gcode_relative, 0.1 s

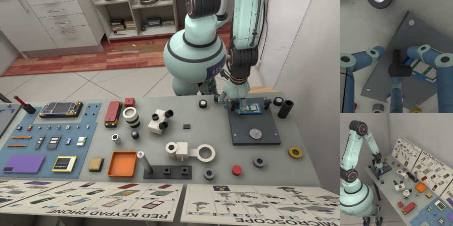R 299 -155 872, 1 1 -100, 72 70 2, 39, tips 0 -28 147, 24 13 147, -24 14 146. Base. Camera 549 -637 1514, -52 34 -79, 67 73 -13

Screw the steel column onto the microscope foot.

G91 G1 X-0.7 Y-0.7 Z13.0 A0.0 B0.0 C0.0 S41.6
